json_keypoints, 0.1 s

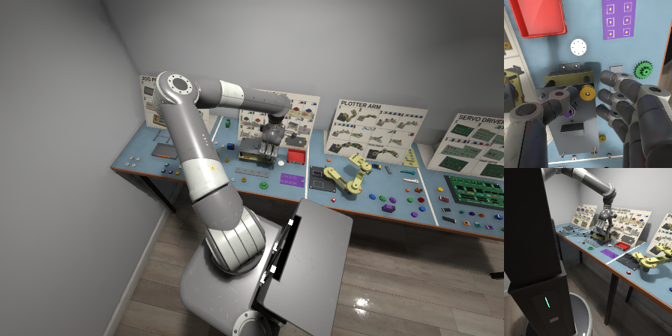R 154 -506 116, 0 3 -100, -9 100 3, 30, tips 0 -28 176, 30 25 178, 0 26 178, -30 25 178. Base. Head -64 56. Camera -29 92 874, 25 -50 -83, -90 -44 0
{"arm": {"points": [154.4, -509.6, 235.6, 156.2, -530.4, 114.8, 151.5, -480.7, 116.5], "thumb": [0.0, -27.6, 176.1], "index": [30.3, 24.9, 178.1], "middle": [0.0, 25.6, 178.0], "ring": [-30.3, 24.9, 177.6]}, "base": [0.0, 0.0, 0.000], "head": [-1.117, 0.976]}

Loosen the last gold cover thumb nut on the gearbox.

{"arm": {"points": [151.7, -510.6, 235.6, 144.4, -529.1, 114.9, 161.7, -484.2, 116.5], "thumb": [0.0, -25.0, 176.2], "index": [30.3, 23.0, 178.1], "middle": [0.0, 23.5, 178.0], "ring": [-30.3, 23.4, 178.1]}, "base": [0.1, -0.1, 0.000]}
